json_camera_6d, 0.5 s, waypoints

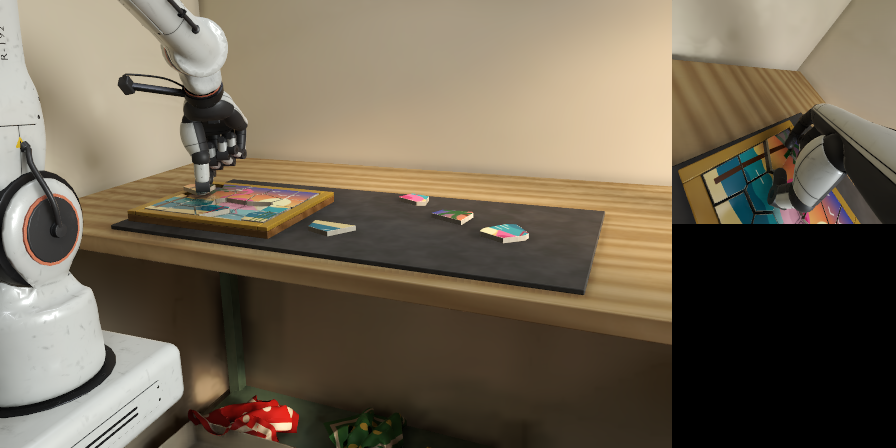R -236 -63 1159, 4 95 30, -7 -30 95, 26, tips 23 34 155, 23 99 157, 9 64 89, -15 61 80, -32 60 72. Camera 309, -3 -96 -29
{"arm": {"position": [-0.236, -0.063, 1.159], "rotation": [-0.997, 0.057, -0.054, -0.069, -0.295, 0.953], "gripper": 0.026, "thumb": [0.023, 0.034, 0.155], "index": [0.023, 0.099, 0.157], "middle": [0.009, 0.064, 0.089], "ring": [-0.015, 0.061, 0.080], "little": [-0.032, 0.060, 0.072]}}

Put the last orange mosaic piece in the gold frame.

{"arm": {"position": [-0.236, -0.055, 1.162], "rotation": [-0.997, 0.058, -0.053, -0.068, -0.297, 0.952], "gripper": 0.011, "thumb": [0.023, 0.036, 0.154], "index": [0.023, 0.096, 0.156], "middle": [0.009, 0.064, 0.089], "ring": [-0.014, 0.061, 0.080], "little": [-0.031, 0.060, 0.072]}}
